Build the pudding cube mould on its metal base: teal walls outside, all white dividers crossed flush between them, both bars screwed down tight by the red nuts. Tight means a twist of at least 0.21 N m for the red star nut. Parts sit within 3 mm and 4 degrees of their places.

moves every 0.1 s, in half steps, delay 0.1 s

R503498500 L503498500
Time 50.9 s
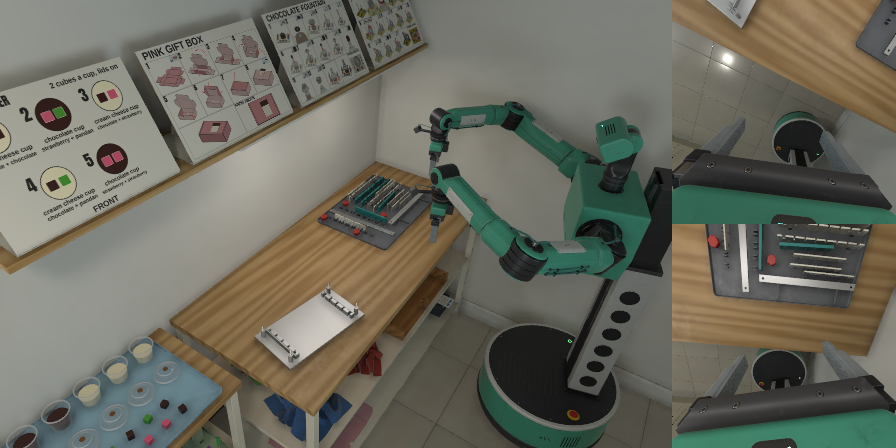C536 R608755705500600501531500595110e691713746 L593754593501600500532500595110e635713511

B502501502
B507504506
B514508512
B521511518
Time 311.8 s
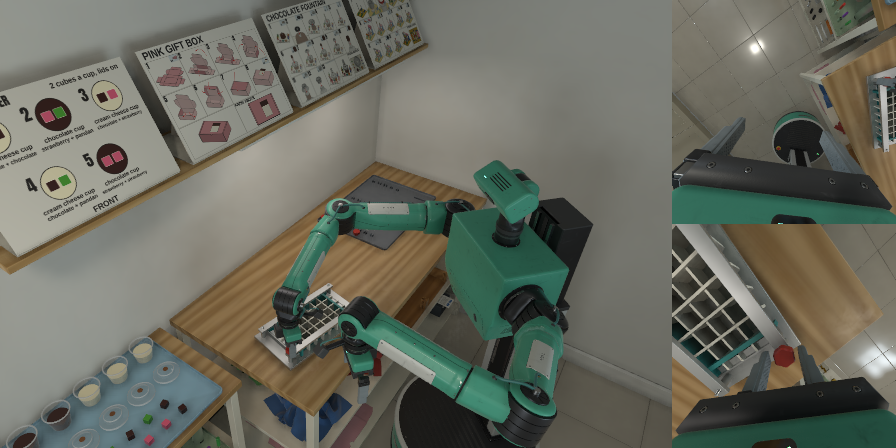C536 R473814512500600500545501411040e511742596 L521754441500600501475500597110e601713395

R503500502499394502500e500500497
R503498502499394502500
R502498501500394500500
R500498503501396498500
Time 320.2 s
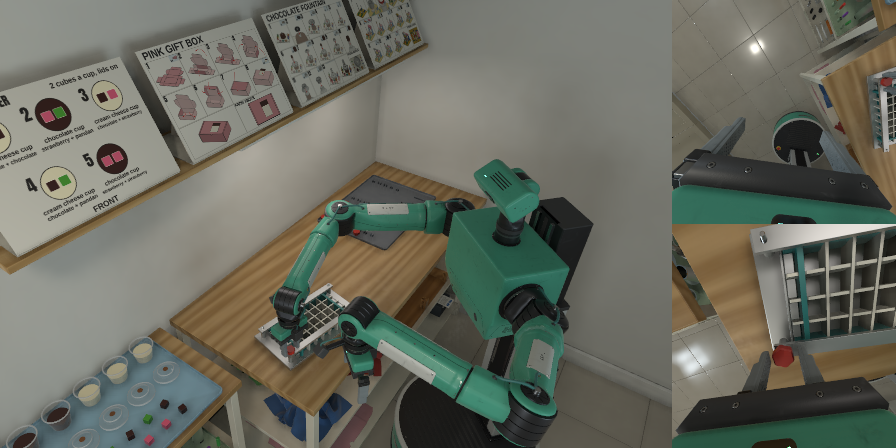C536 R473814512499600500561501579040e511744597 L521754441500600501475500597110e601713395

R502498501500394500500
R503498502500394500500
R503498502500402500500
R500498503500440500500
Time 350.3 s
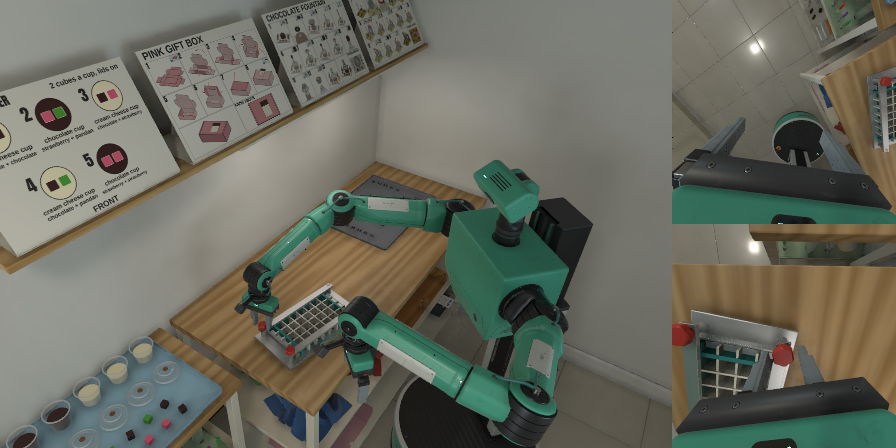C536 R448814537499600499406500534040e512738604 L521754441500600501475500597110e601713395

R503500502502398501500
R502498501500394500500
R502498501500396500500
R502498501500394500500
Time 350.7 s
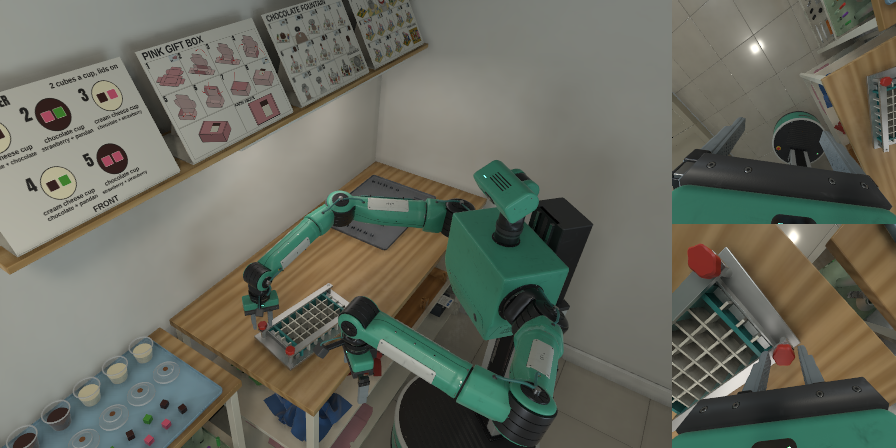C536 R448814537500600500409500459040e511739604 L521754441500600501475500597110e601713395

R503498502502394501500
R503500502502394501500
R502498501500394500500
R502498501500394500500
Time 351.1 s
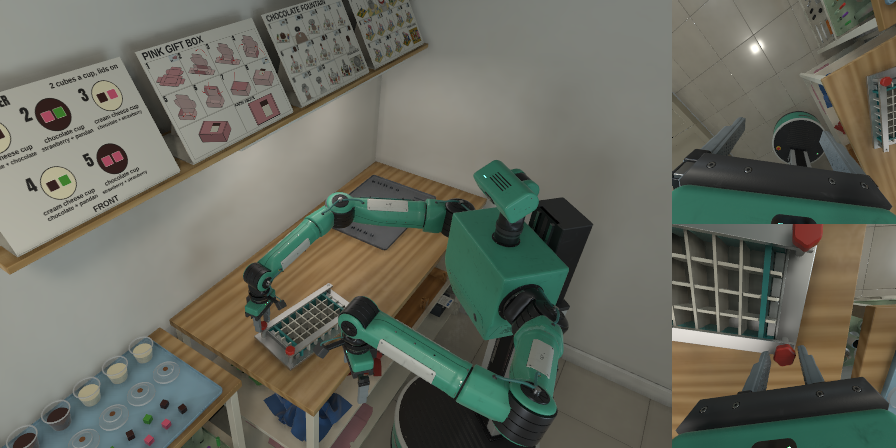C536 R448814537500600500467500406040e511741605 L521754441500600501475500597110e601713395

R502498501499396502500
R502498501500396500500e501506493
R503498502500394500500
R503498502500394500500
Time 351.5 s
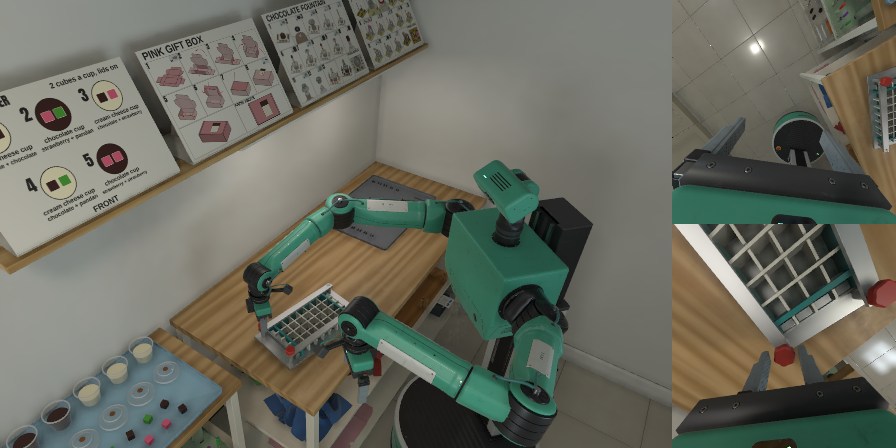C536 R448814537500600500545500410040e511742605 L521754442500600501475500597110e601713395

R502498501500396500500
R502500501500394500500
R502498501499396502500
R500498503499394502500e499504494
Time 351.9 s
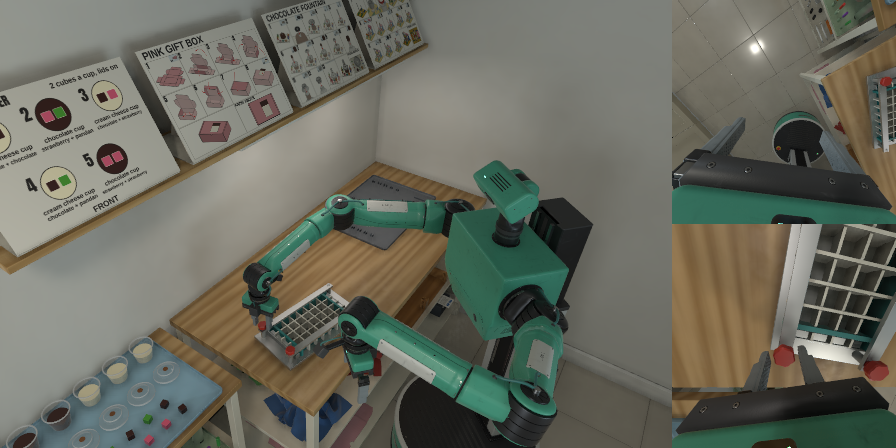C536 R448814537500600500595500470040e511744605 L521754441500600501475500597110e601713395

R500498503502396501500
R503498502502396501500
R504498501500394500500
R502498501500396500500
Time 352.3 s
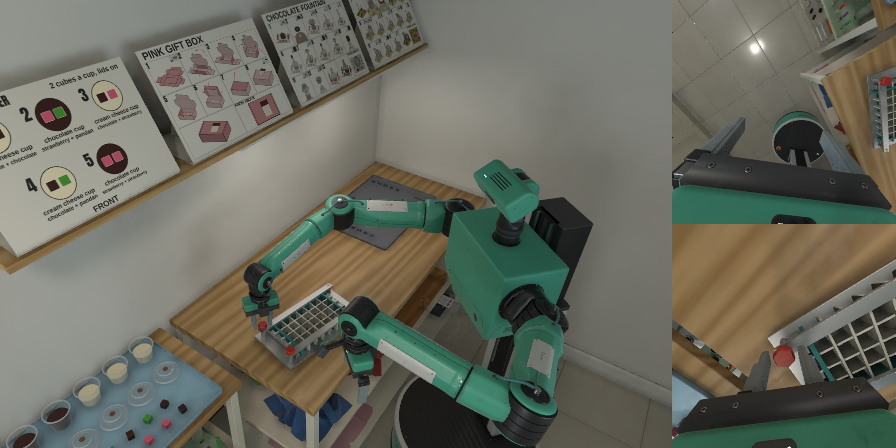C536 R448814537499600500588501548040e511744606 L521754441500600501475500597110e601712395

R502498501500394500500
R502498501500394500500
R503500502500394500500
R503500502502402501500
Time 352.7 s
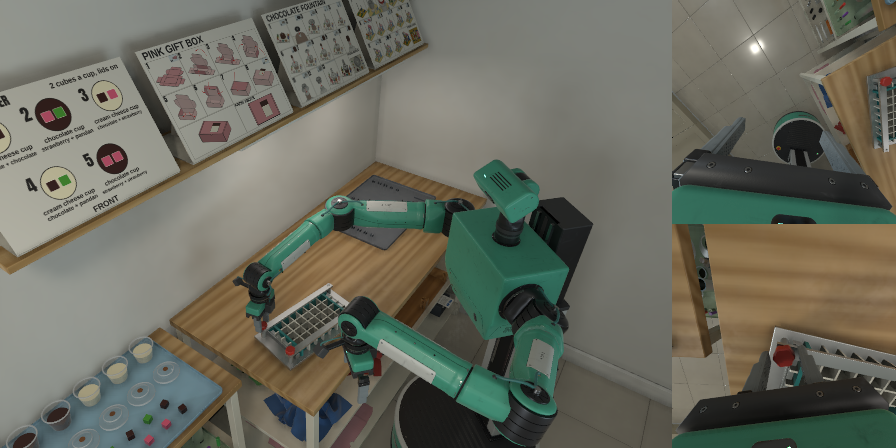C536 R448814537499600500526501597040e511745606 L521754441500600501475500597110e601712395

R502498501502440501500
R502496501500480500500
hold
hold
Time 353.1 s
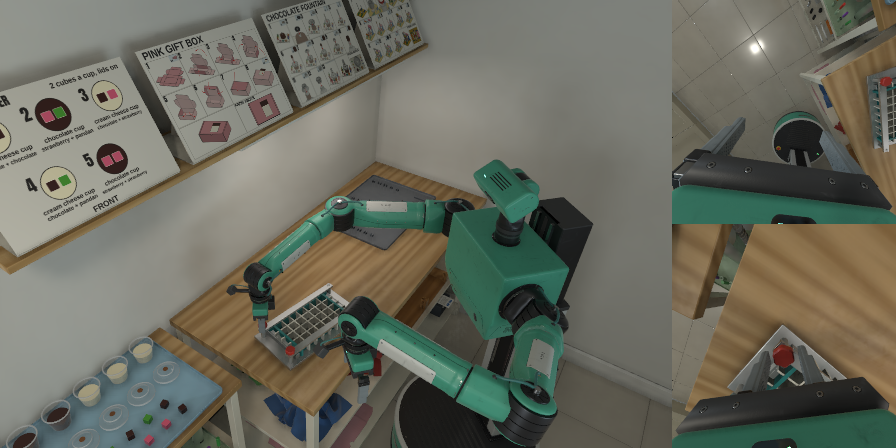C536 R448814537499600500489500599040e511746606 L521754441500600501475500597110e601712395

R502498501500500500460
hold
hold
hold
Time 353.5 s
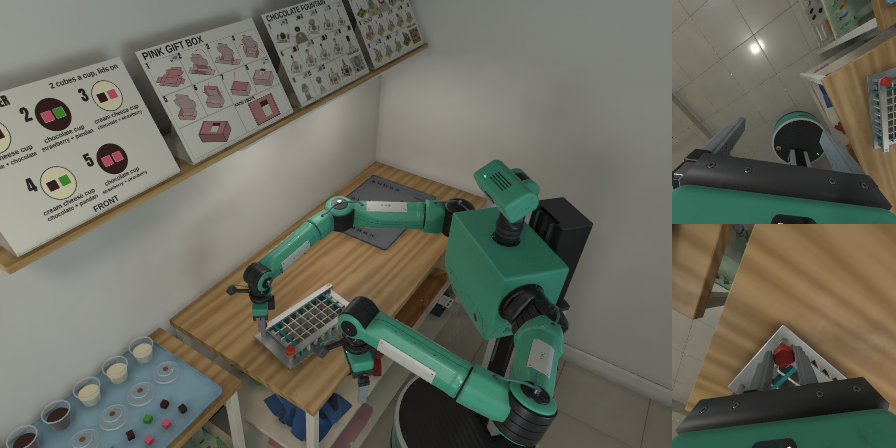C536 R448814537499600500489500599030e511746606 L521754441500600501475500597110e601712395

R503498502500508500500
R503498502500546500500e499496492
R503498502500586500500
R503498502500602500500
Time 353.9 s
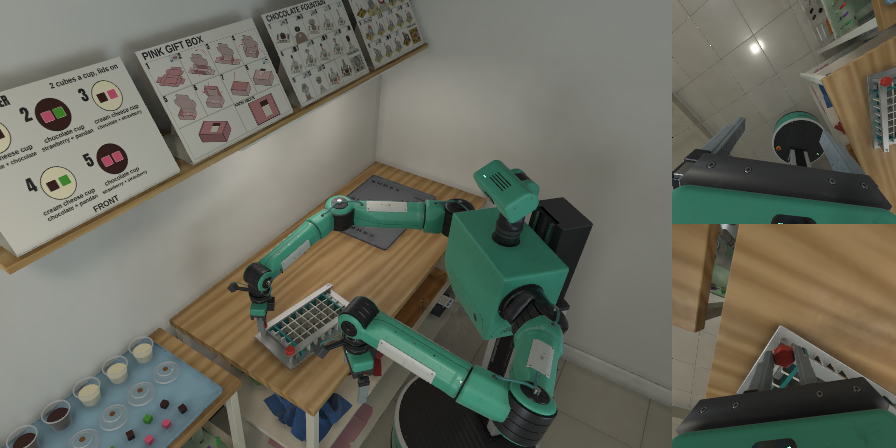C536 R448814537499600500513500599030e511745606 L521754441500600501475500597110e601713395

R503498502500606500500
R502498501500606500500
R502498501498604499500
R502498501498606499500
